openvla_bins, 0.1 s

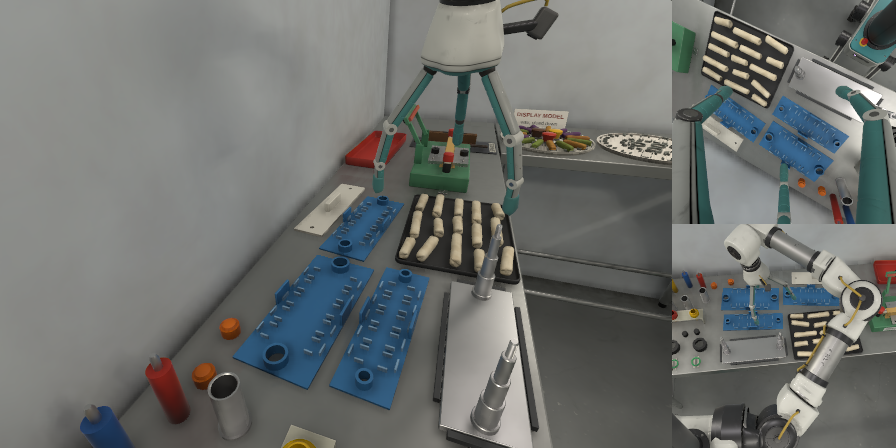R 150 -68 461, 12 72 68, -39 67 -64, 173, tips 0 -93 200, 80 46 200, -80 46 200. Base. Camera 414, -2 -86 -52

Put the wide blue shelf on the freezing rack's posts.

116 134 133 133 129 126 225 128 128 128 128 128 128 128 128 128 128 128 128
